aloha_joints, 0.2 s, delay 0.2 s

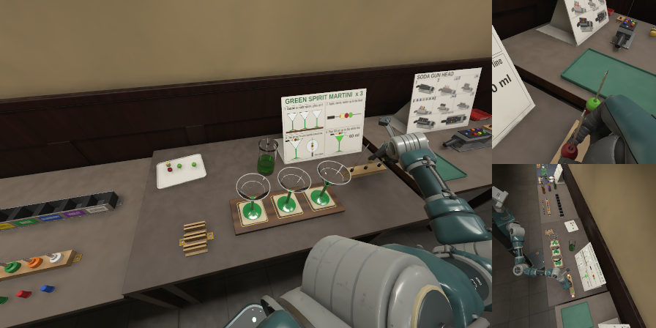R joints 132 130 -112 84 38 -62 76, 199 -797 919, 41 -11 -90, -27 -96 0, 4, tips 17 32 124, 16 57 125, 7 45 63, -10 43 56, -22 42 51. Torso joints 696. Base. Head -38 46. Camera 113 -55 1419, 55 -42 -72, -61 -79 0
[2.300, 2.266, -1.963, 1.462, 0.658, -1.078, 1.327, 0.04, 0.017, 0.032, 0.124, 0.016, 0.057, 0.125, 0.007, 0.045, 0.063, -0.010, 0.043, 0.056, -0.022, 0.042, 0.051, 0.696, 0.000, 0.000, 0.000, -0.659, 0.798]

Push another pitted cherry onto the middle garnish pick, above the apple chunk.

[2.308, 2.265, -1.985, 1.445, 0.656, -1.062, 1.330, 0.00, 0.020, 0.063, 0.110, 0.022, 0.028, 0.110, 0.007, 0.045, 0.063, -0.011, 0.043, 0.056, -0.022, 0.042, 0.051, 0.696, 0.000, 0.000, 0.000, -0.656, 0.799]
